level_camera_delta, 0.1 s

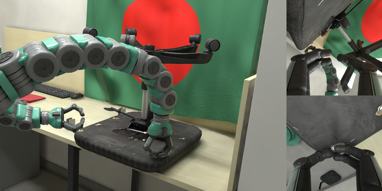R 93 521 1105, 0 100 0, 92 0 38, 0, tips 0 -10 128, 12 8 129, -12 4 129. L -223 439 1271, 98 -1 22, -16 -70 70, 11, tips 0 15 130, 12 -13 131, -12 -14 131. Camera 591, 2 25 97, 100 -7 0

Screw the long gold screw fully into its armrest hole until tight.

R497503499500561500501t500501500i500498500m500500500 L500500500500500500499t500500500i500500500m500500500
